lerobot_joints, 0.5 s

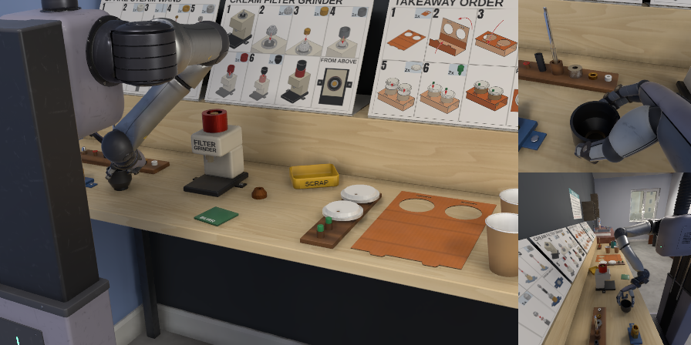R joints 88 -8 41 112 6 73 10, 350 184 45, 14 69 -71, 98 -19 0, 52, tips 13 6 105, 20 70 105, 5 70 105, -8 34 51. Torso joints 829. Base. Camera -827 -889 603, 81 47 -35, 49 -87 -5
{"j1.pos": 87.7, "j2.pos": -8.2, "j3.pos": 41.1, "j4.pos": 111.6, "j5.pos": 5.9, "j6.pos": 73.0, "j7.pos": 9.7, "grip.pos": 64, "thumb_x.pos": 12.7, "thumb_y.pos": 5.7, "thumb_z.pos": 104.7, "index_x.pos": 19.9, "index_y.pos": 70.2, "index_z.pos": 105.2, "middle_x.pos": 5.3, "middle_y.pos": 70.3, "middle_z.pos": 105.1, "ring_x.pos": -8.1, "ring_y.pos": 34.1, "ring_z.pos": 50.6, "t1.pos": 828.5, "forward.pos": 0.0, "left.pos": 0.0, "turn_left.pos": 0.0}

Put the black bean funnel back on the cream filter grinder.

{"j1.pos": 97.7, "j2.pos": -1.2, "j3.pos": 43.9, "j4.pos": 121.8, "j5.pos": 8.7, "j6.pos": 71.4, "j7.pos": 8.4, "grip.pos": 46, "thumb_x.pos": 13.4, "thumb_y.pos": 26.1, "thumb_z.pos": 102.6, "index_x.pos": 19.0, "index_y.pos": 59.5, "index_z.pos": 104.3, "middle_x.pos": 5.2, "middle_y.pos": 59.7, "middle_z.pos": 103.1, "ring_x.pos": -8.1, "ring_y.pos": 35.1, "ring_z.pos": 47.4, "t1.pos": 828.5, "forward.pos": 0.0, "left.pos": 0.1, "turn_left.pos": 0.0}
